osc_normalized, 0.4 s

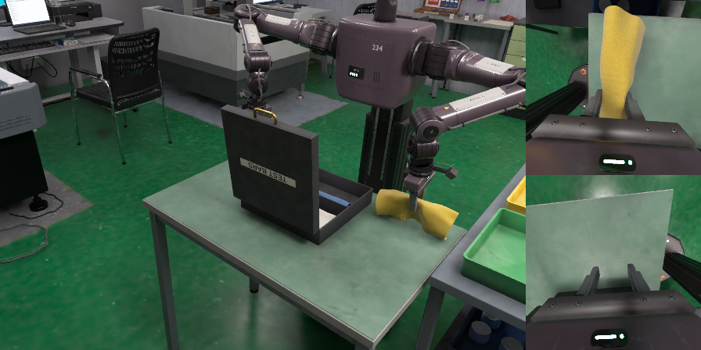R 379 -275 130, 0 0 -100, -100 0 0, 52. L 301 318 76, -20 0 -98, 98 2 -20, 39. Base. Camera 1467 732 797, -65 -58 -48, -67 74 1

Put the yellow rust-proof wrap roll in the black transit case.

[0.000, 0.000, 0.000, 0.000, 0.000, 0.000, 0.06, -0.031, -0.004, 0.048, 0.003, 0.054, 0.001, 0.43, 0.000, 0.000, 0.000]
